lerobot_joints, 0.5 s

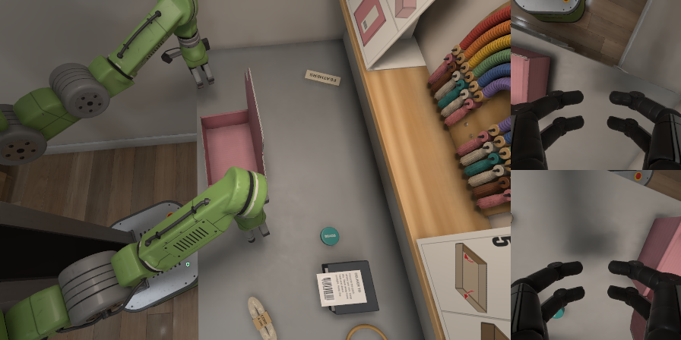R joints -6 -23 96 35 53 -138 -31, 489 -159 120, 1 0 -100, 0 100 0, 30, tips 18 -23 131, 18 23 130, -18 23 131, -18 -23 130. L joints 16 0 78 29 52 -137 -54, 538 326 119, 0 0 -100, 0 100 0, 30, tips 19 23 130, 18 -23 130, -18 -23 130, -18 23 131. Torso joints 653. Base. Camera 468 -280 799, 13 32 -94, 91 -42 -2
{"right_j1.pos": -5.7, "right_j2.pos": -22.6, "right_j3.pos": 95.9, "right_j4.pos": 35.2, "right_j5.pos": 52.7, "right_j6.pos": -138.4, "right_j7.pos": -31.5, "right_grip.pos": 24, "right_thumb_x.pos": 18.4, "right_thumb_y.pos": -22.9, "right_thumb_z.pos": 130.8, "right_index_x.pos": 18.4, "right_index_y.pos": 22.8, "right_index_z.pos": 130.4, "right_middle_x.pos": -18.4, "right_middle_y.pos": 22.5, "right_middle_z.pos": 130.8, "right_ring_x.pos": -18.4, "right_ring_y.pos": -22.7, "right_ring_z.pos": 130.3, "left_j1.pos": 16.1, "left_j2.pos": 0.3, "left_j3.pos": 78.2, "left_j4.pos": 29.0, "left_j5.pos": 52.2, "left_j6.pos": -137.3, "left_j7.pos": -54.3, "left_grip.pos": 24, "left_thumb_x.pos": 18.9, "left_thumb_y.pos": 23.1, "left_thumb_z.pos": 130.4, "left_index_x.pos": 18.4, "left_index_y.pos": -22.8, "left_index_z.pos": 130.4, "left_middle_x.pos": -18.4, "left_middle_y.pos": -22.7, "left_middle_z.pos": 130.4, "left_ring_x.pos": -18.4, "left_ring_y.pos": 22.9, "left_ring_z.pos": 130.9, "t1.pos": 652.9, "forward.pos": 0.0, "left.pos": 0.0, "turn_left.pos": 0.0}

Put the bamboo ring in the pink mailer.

{"right_j1.pos": -6.0, "right_j2.pos": -22.9, "right_j3.pos": 96.1, "right_j4.pos": 35.3, "right_j5.pos": 52.7, "right_j6.pos": -138.4, "right_j7.pos": -31.2, "right_grip.pos": 24, "right_thumb_x.pos": 18.4, "right_thumb_y.pos": -23.0, "right_thumb_z.pos": 130.8, "right_index_x.pos": 18.4, "right_index_y.pos": 22.9, "right_index_z.pos": 130.3, "right_middle_x.pos": -18.4, "right_middle_y.pos": 22.6, "right_middle_z.pos": 130.7, "right_ring_x.pos": -18.4, "right_ring_y.pos": -22.8, "right_ring_z.pos": 130.2, "left_j1.pos": 16.4, "left_j2.pos": 0.2, "left_j3.pos": 78.4, "left_j4.pos": 29.1, "left_j5.pos": 52.3, "left_j6.pos": -137.4, "left_j7.pos": -54.4, "left_grip.pos": 24, "left_thumb_x.pos": 18.9, "left_thumb_y.pos": 23.1, "left_thumb_z.pos": 130.4, "left_index_x.pos": 18.4, "left_index_y.pos": -22.3, "left_index_z.pos": 130.2, "left_middle_x.pos": -18.4, "left_middle_y.pos": -22.2, "left_middle_z.pos": 130.2, "left_ring_x.pos": -18.4, "left_ring_y.pos": 23.1, "left_ring_z.pos": 130.9, "t1.pos": 652.9, "forward.pos": 6.0, "left.pos": -42.7, "turn_left.pos": 2.9}
